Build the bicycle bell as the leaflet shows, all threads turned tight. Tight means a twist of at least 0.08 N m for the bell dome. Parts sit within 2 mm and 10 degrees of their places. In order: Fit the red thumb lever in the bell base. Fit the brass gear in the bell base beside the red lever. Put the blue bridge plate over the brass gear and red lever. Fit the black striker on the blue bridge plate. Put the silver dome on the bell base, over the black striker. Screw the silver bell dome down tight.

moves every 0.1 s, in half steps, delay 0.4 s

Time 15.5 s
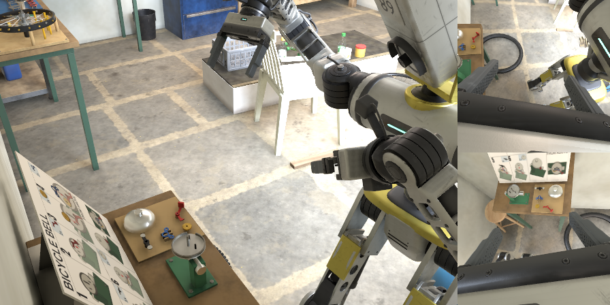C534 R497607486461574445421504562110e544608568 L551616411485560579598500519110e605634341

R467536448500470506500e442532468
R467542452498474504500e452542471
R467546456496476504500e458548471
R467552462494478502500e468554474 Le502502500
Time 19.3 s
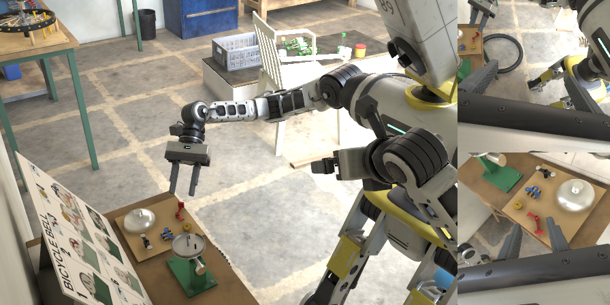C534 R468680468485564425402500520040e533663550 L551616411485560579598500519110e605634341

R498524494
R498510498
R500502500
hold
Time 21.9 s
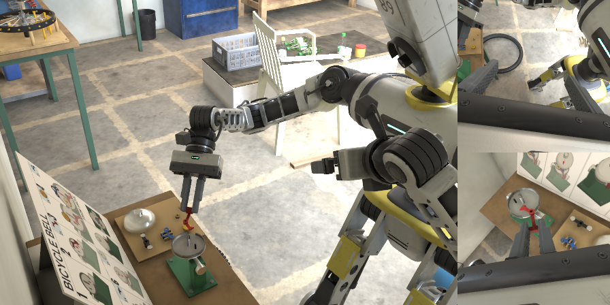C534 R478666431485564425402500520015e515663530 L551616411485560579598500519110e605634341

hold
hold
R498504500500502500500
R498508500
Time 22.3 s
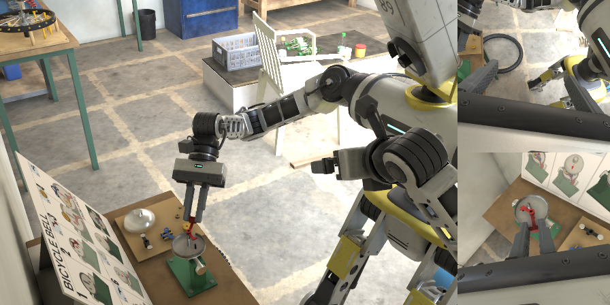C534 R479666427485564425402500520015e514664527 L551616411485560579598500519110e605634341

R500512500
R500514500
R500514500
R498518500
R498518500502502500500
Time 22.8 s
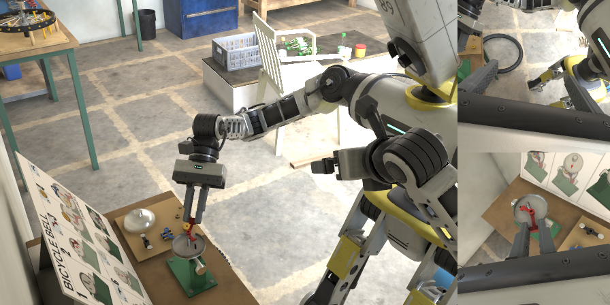C534 R479668428484564425402501521015e515665527 L551616411485560579598500519110e605634341

hold
R500508498502500500500
hold
hold
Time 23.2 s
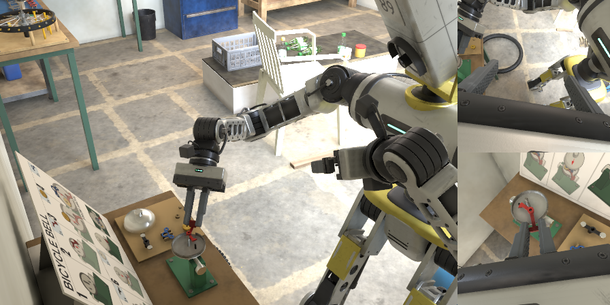C534 R479670428484564425402500521016e516665528 L551616411485560579598500519110e605634341

hold
R498496498508500499500
R498490500516502497500
R498484500522502496500
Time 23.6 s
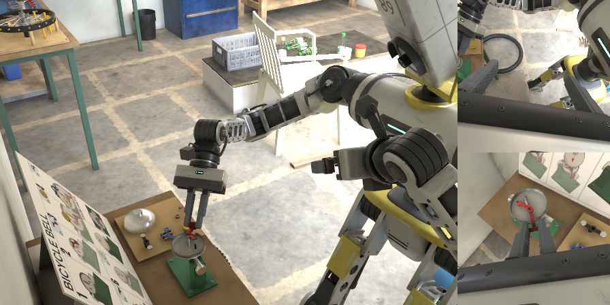C534 R479671428484564425402500521015e516666528 L551616411485560579598500519110e605634341

R500484500529502492500
R500486500531500492500
R500490500528500494500
R500498500518500495500
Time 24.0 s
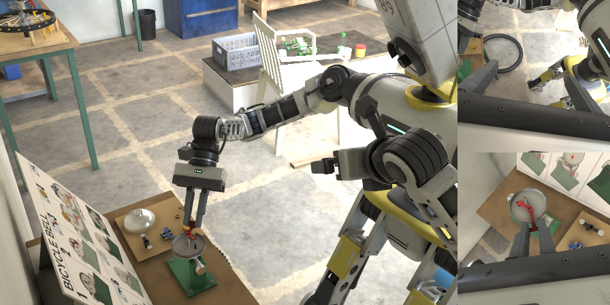C534 R478669428485574435402500522015e512663524 L551616411485560579598500519110e605634341

R502504500
hold
R500504500
hold
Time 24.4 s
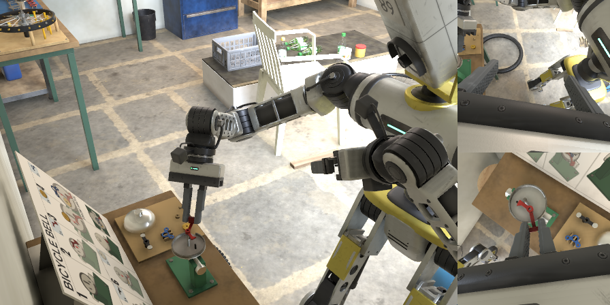C534 R478667428488585448402500522015e505657515 L551616411485560579598500519110e605634341

hold
hold
hold
R500502500
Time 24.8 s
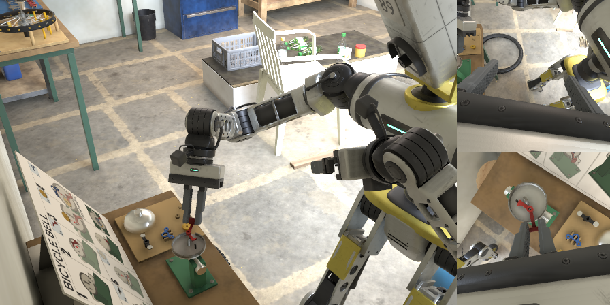C534 R479668428489585448402500522015e505658515 L551616411485560579598500519110e605634341

R500504500
R500504500
R500504500
R500504500
hold
R500504500
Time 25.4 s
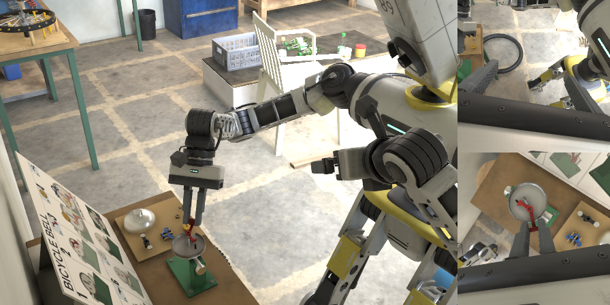C534 R479669428489585448402500522015e505658515 L551616411485560579598500519110e605634341

hold
hold
hold
R502500500
R502500500
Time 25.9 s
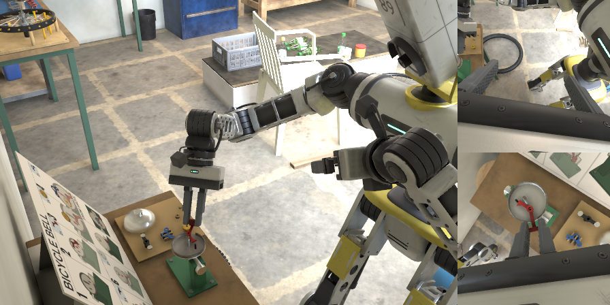C534 R479669428489585448402500522015e506658515 L551616411485560579598500519110e605634341

R500502500
R500502500
hold
hold
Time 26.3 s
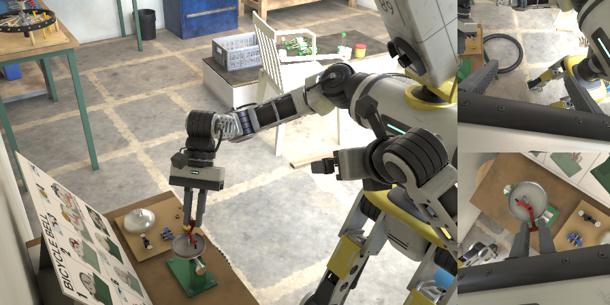C534 R479669428489585448402500522015e506658515 L551616411485560579598500519110e605634341

R500506500
R500512500
R500510500
R500506500
hold
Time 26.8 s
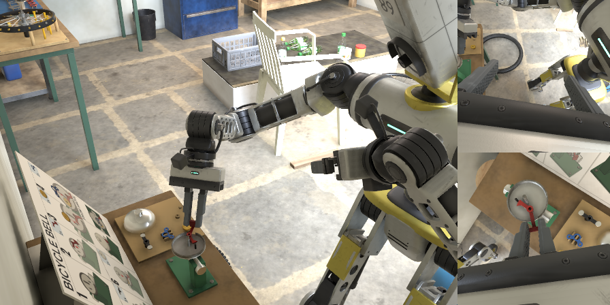C534 R479670428489585448402500522015e506658516 L551616411485560579598500519110e605634341

hold
R500502500500500500513
hold
hold
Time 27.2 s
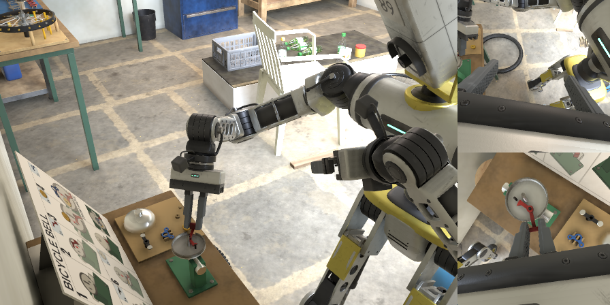C534 R479672428489585448402500522015e506659516 L551616411485560579598500519110e605634341

hold
hold
hold
R500490504
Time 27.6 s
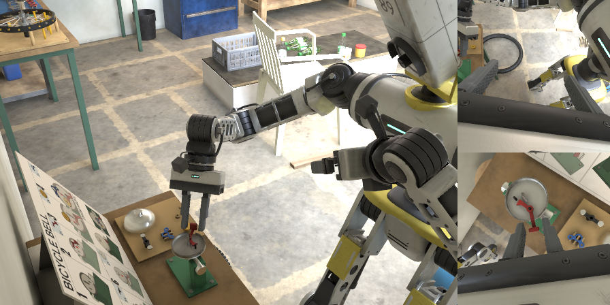C534 R479672428489585448402500522028e507659516 L551616411485560579598500519110e605634341

R501482510500500500503
R498480524498494502500
R493486538494488502503
R484510553492480501500
R480532565490472501504e532502566
R477542569486470499500
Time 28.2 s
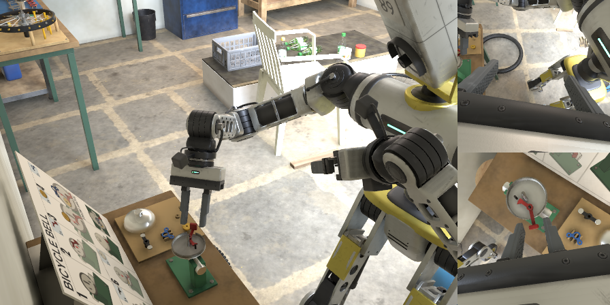C534 R479668432489584447402500519035e506658519 L551616411485560579598500519110e605634341

R478544565486470499500
R483544547488472501500
R490542527490474501500
R497534508494482500500
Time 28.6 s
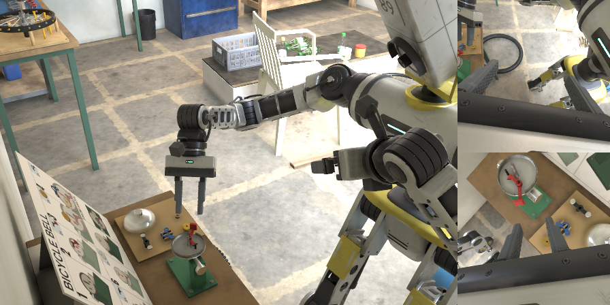C534 R475674444499580440400501502039e513657532 L551616411485560579598500519110e605634341

R500522496496490500500
R502510494
hold
hold
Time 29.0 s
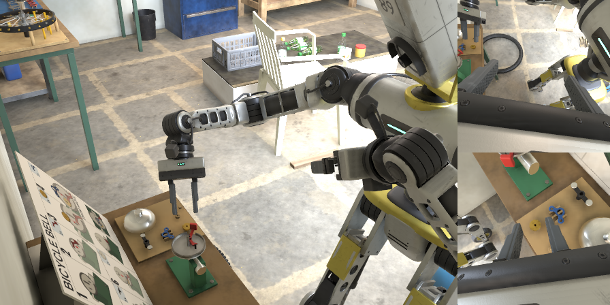C534 R472683451511575434401500483039e516659536 L551616411485560579598500519110e605634341

hold
R500510494
R501518490
R503520488
R503520488
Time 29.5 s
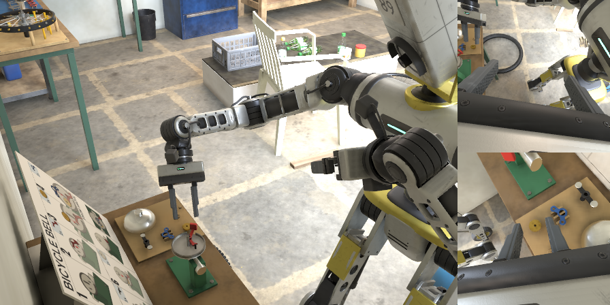C534 R473684450512574434402500482039e516660535 L551616411485560579598500519110e605634341

R503514492
R500506496
hold
hold
